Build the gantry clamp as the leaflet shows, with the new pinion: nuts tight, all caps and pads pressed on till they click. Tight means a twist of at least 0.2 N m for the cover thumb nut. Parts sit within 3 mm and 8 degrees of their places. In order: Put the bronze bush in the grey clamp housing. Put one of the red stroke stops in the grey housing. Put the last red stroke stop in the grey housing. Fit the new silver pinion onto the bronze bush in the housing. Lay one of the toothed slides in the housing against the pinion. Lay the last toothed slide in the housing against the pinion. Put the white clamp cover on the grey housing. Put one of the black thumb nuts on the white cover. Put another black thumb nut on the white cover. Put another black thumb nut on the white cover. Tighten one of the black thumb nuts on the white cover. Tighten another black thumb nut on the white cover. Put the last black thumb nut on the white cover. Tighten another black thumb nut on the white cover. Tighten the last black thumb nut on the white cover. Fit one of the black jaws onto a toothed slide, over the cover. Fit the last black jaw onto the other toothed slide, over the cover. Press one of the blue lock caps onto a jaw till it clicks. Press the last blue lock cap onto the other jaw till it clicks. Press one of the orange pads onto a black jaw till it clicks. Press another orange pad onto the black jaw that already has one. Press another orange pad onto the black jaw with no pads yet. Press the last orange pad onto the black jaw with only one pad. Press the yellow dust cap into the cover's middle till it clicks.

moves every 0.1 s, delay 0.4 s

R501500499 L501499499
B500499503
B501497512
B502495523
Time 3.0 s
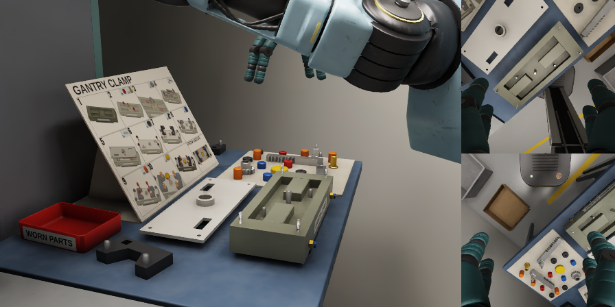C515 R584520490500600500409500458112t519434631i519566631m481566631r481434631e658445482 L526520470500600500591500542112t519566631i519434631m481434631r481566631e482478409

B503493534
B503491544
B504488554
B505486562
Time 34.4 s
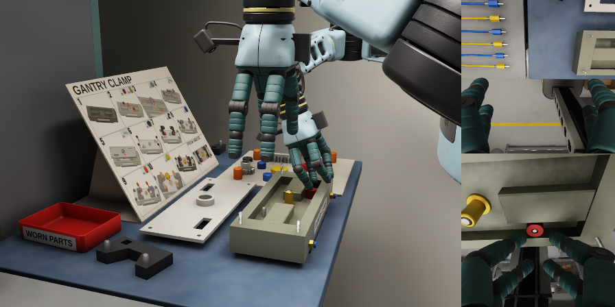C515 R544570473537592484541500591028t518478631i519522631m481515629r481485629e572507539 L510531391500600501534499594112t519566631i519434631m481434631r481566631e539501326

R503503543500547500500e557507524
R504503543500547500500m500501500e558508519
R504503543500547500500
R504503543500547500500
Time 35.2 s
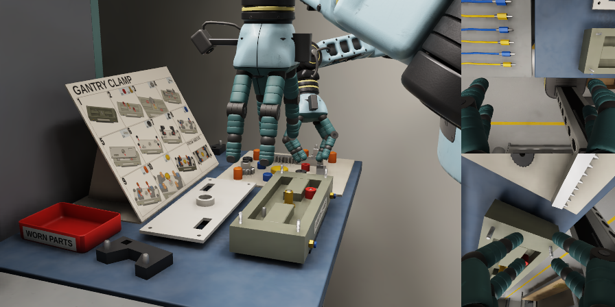C515 R545568501503591459600500508033t518475631i519524631m481524631r481476631e609507557 L510531387500600500534500594112t519566631i519434631m481434631r481566631e541504323

R503503541501547500500
R502503541500547500500
R502503541500547500500
R502503540500547500500
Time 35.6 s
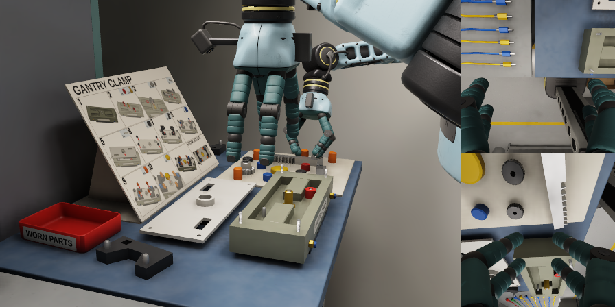C515 R545569516481591464588499453033t518475631i519524631m481525631r481476631e627512558 L510531388500600500534500594112t519566631i519434631m481434631r481566631e541504323

R502503539501545500500
R502503536501542500500
R501508526501531500500
R501511516501520500500
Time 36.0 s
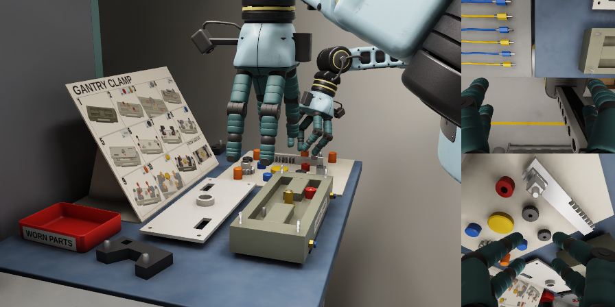C515 R545570529466591477555499416033t518475631i519524631m481525631r481476631e639516556 L510531388500600500534500594112t519566631i519434631m481434631r481566631e541503323

R501510507
hold
hold
hold
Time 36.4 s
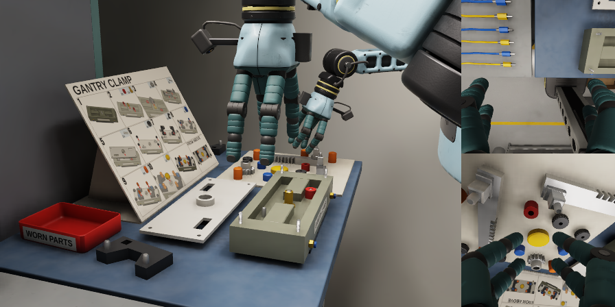C515 R546572542459591496509499400033t518475631i519524631m481525631r481476631e644517554 L510531388500600500534500594112t519566631i519434631m481434631r481566631e541503323

R501500499500500500500
hold
hold
L502499499
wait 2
R500499500
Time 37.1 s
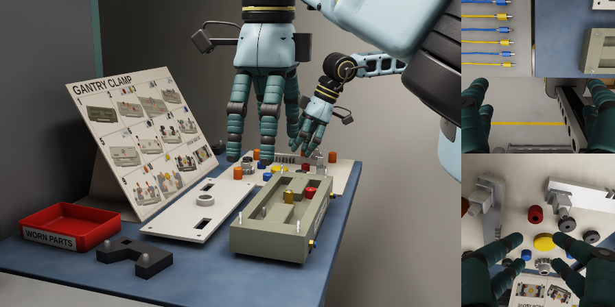C515 R546574544459591500500500400033t518475631i519524631m481525631r481476631e644517554 L510531388500600500534500594112t519566631i519434631m481434631r481566631e541503323

hold
hold
R501499500500504500500
R502499501500509500500
R502499502500517500500
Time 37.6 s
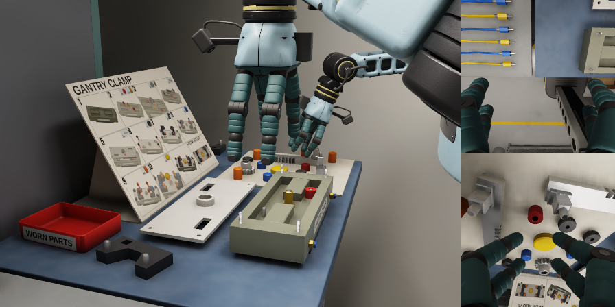C515 R546574544459591500500500400033t518475631i519524631m481525631r481476631e644517554 L510531387500600500534500594112t519566631i519434631m481434631r481566631e541504323

R503500503500525500500
R503499504500530500500
R502499504500531500500
R502499503501525500500
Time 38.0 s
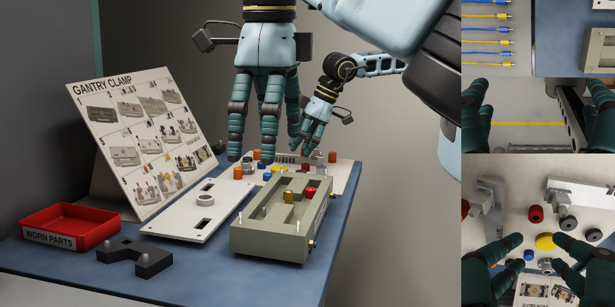C515 R546574544459591501496500400033t518475631i519524631m481525631r481476631e644517555 L510531388500600500534500594112t519566631i519434631m481434631r481566631e541504323

R502499502501518500500
R501499501500510500500
hold
hold
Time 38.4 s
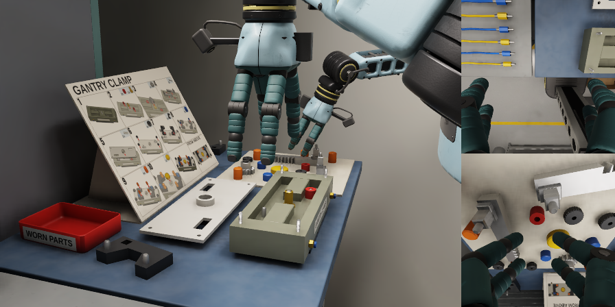C515 R547574546463591516461500408033t518475631i519524631m481525631r481476631e642516555 L510531387500600500534500594112t519566631i519434631m481434631r481566631e541504323

hold
R502505500
R502510499
R502518499
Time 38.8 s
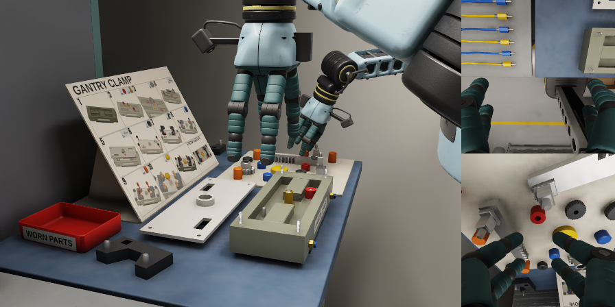C515 R547574547465591520450500413033t518475631i519524631m481525631r481476631e640516556 L510531387500600500534500594112t519566631i519434631m481434631r481566631e541504323

R501522499
R501522500
R501518500t500504500i500496500m500495500r500505500
R502511500
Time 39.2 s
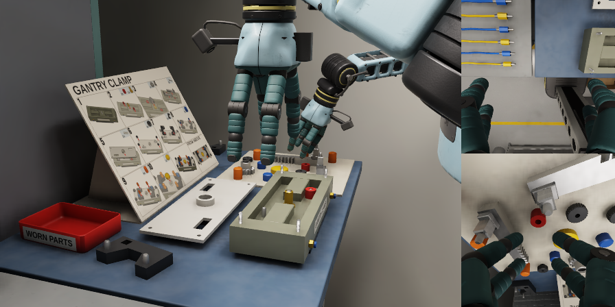C515 R547576547465591520450500413033t518475631i519524631m481525631r481476631e639516556 L510531387500600500534500594112t519566631i519434631m481434631r481566631e541504323

Rt500504500i500496500r500505500
Rt500504500i500496500m500495500r500505500
Rt500504500i500496500m500496500r500504500
Rt500504500i500496500
